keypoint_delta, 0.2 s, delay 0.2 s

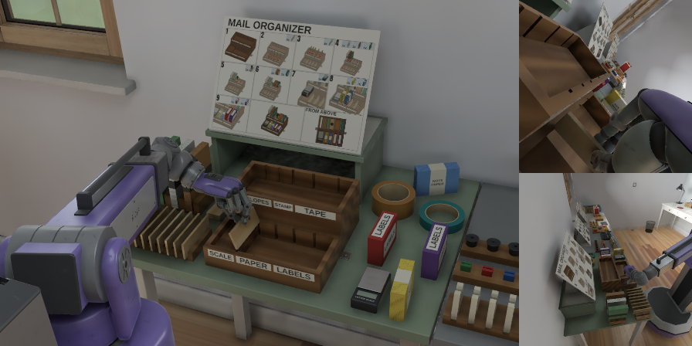R -107 942 1278, 31 92 -26, 91 -36 -19, 3, tips 15 39 122, 23 59 122, 7 55 123, -8 30 66, -17 31 58. Base. Camera 1822, -4 54 84, 100 7 0

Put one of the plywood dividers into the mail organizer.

R497503494506499511497502510t500506498i500498499m499496499r500500498l501499501 B500500500
